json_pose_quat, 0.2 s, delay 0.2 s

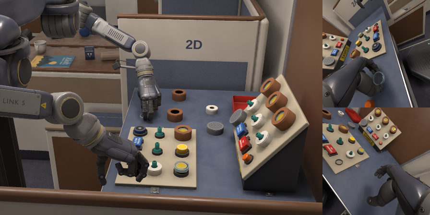R 341 -250 131, 0 0 -100, 94 34 0, 68, tips 15 5 124, 24 88 126, 6 88 126, -10 40 66, -22 39 59. L 340 288 15, 0 1 -100, -34 94 0, 38, tips 15 -20 124, 24 -72 125, 6 -73 125, -10 -40 66, -22 -39 59. Base. Camera 490 -989 699, -6 89 -46, 100 7 0
{"right": {"position": [0.341, -0.250, 0.131], "rotation": [0.002, -0.573, -0.820, 0.000], "gripper": 0.068, "thumb": [0.015, 0.005, 0.124], "index": [0.024, 0.088, 0.126], "middle": [0.006, 0.088, 0.126], "ring": [-0.010, 0.040, 0.066], "little": [-0.022, 0.039, 0.059]}, "left": {"position": [0.340, 0.288, 0.015], "rotation": [0.002, -0.171, 0.985, 0.003], "gripper": 0.038, "thumb": [0.015, -0.020, 0.124], "index": [0.024, -0.072, 0.125], "middle": [0.006, -0.073, 0.125], "ring": [-0.010, -0.040, 0.066], "little": [-0.022, -0.039, 0.059]}, "base": [0.000, 0.000, 0.000]}

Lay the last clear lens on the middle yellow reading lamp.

{"right": {"rotation": [0.002, -0.573, -0.820, -0.001], "index": [0.023, 0.088, 0.125], "middle": [0.006, 0.089, 0.126], "little": [-0.021, 0.039, 0.060]}, "left": {"position": [0.345, 0.279, 0.050], "rotation": [0.001, -0.197, 0.980, 0.003], "gripper": 0.021, "thumb": [0.016, -0.035, 0.121], "index": [0.023, -0.064, 0.123], "middle": [0.006, -0.065, 0.123], "ring": [-0.010, -0.040, 0.061], "little": [-0.020, -0.040, 0.055]}}
